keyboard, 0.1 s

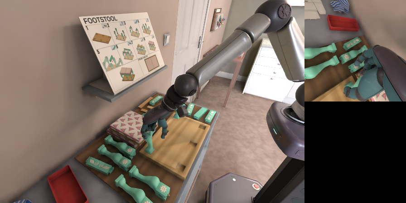R 13 444 425, 5 100 -5, -100 5 -2, 35, tips 15 12 125, 15 81 125, 6 44 74, -10 40 66, -21 39 60. Base. Camera 659, 1 55 84, 100 -1 0

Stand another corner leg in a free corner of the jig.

> d3 f8 s10 k1 q4
